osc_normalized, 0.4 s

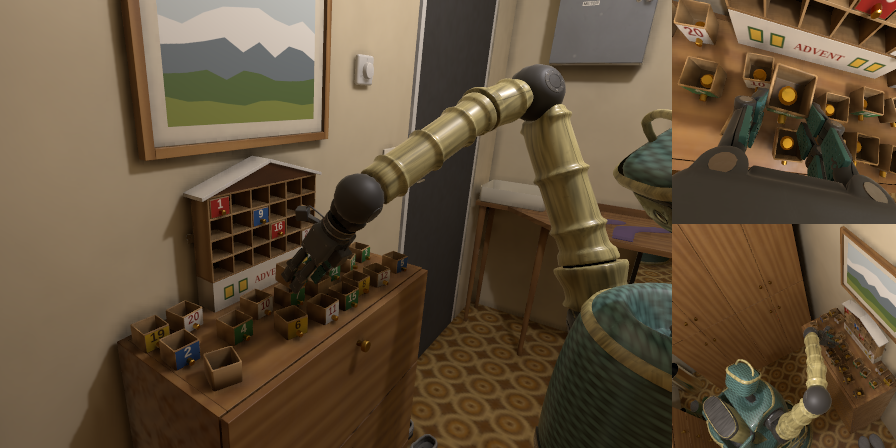R 672 -72 100, 53 -21 -82, -37 -93 0, 49. Camera 368 634 468, 30 -90 -32, -94 -33 3

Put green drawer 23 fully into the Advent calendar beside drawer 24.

[0.083, -0.568, -0.001, -0.033, -0.081, -0.052, 0.35]
